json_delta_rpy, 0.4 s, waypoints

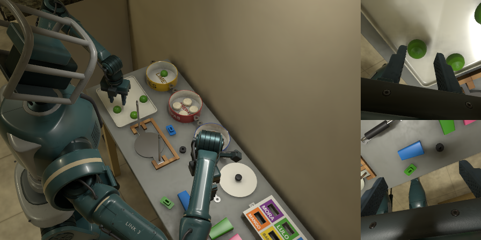R 380 -280 247, 1 0 -100, -12 -99 0, 110. L 293 279 57, 0 0 -100, 78 -63 0, 43. Base. Camera 63 -684 1214, 29 53 -80, 90 -44 4

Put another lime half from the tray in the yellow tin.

{"right": {"position": {"x": -0.1, "y": 0.2, "z": 0.1}}, "left": {"position": {"x": -9.7, "y": -4.0, "z": -18.1}, "rotation": {"roll": 0.0, "pitch": 0.0, "yaw": -0.4}}}
